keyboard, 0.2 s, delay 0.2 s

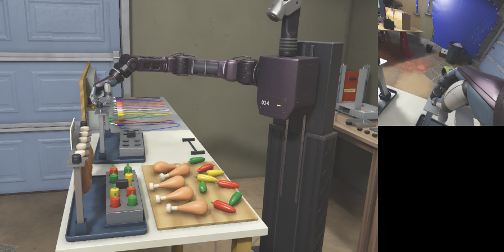R -336 297 1377, -2 91 -42, -99 -7 -10, 14, tips 13 26 104, 21 54 106, 6 52 105, -8 36 47, -18 35 43. Base. Camera 535, 1 27 96, 100 -2 0

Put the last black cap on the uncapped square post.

> f5 x14
